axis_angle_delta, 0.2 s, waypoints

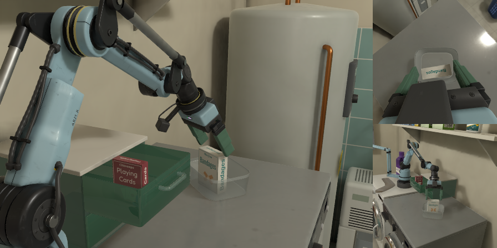R 416 384 121, 50 15 -86, 28 -96 0, 89. Camera 49 -464 451, 31 90 -29, 95 -32 1

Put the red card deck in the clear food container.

position: -0.2 -0.2 3.4; rotation: 0.00 0.00 1.00 0.5; gripper: 8.2
